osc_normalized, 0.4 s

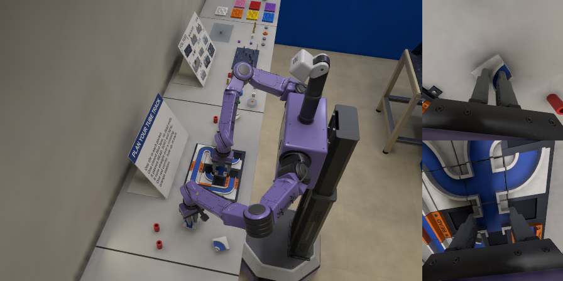R 374 50 29, 0 0 -100, -100 -1 0, 58. L 448 351 28, 0 0 -100, 77 64 0, 18. Base. Camera 237 1170 1425, 12 -68 -73, -98 -20 3

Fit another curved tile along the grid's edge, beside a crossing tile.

[0.001, 0.001, -0.007, 0.000, 0.000, 0.000, -0.03, -0.001, -0.005, -0.001, 0.000, 0.000, 0.000, 1.00, 0.000, 0.000, 0.000]
